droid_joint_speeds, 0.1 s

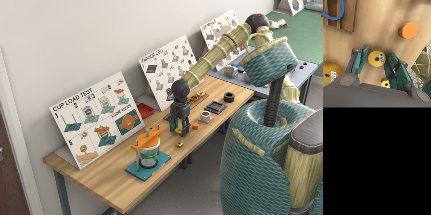R joints 127 31 57 128 -71 -62 -16, 534 -36 21, -1 1 -100, -99 -16 0, 54. Torso joints 477. Camera -505 1040 1139, 61 -56 -55, -68 -73 -1

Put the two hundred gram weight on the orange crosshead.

[0.00, 0.00, 0.00, 0.00, 0.02, -0.01, 0.00, 0.72, 0.000]
